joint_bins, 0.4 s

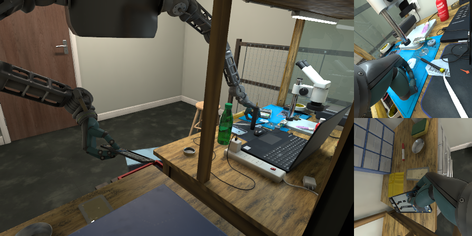R joints 52 50 -124 122 -32 -71 -126, 363 -125 169, 70 69 -21, 40 -62 -68, 0, tips 20 42 123, 21 56 126, 2 51 124, -12 47 118. L joints -42 67 -21 61 -31 -19 158, 118 786 2, 4 8 -100, -41 -91 -9, 0, tips 18 -37 107, 20 -55 108, 7 -44 69, -10 -41 62. Torso joints 508. Base. Camera 937 -266 516, -79 48 -39, 51 86 4

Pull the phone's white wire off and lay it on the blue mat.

128 128 128 128 128 128 128 0 128 128 128 128 128 128 128 128 128 128 128 128 128 128 128 128 128 128 128 26 128 130 128 127 125 128 127 129 131 128 128 131 128 128 128 128
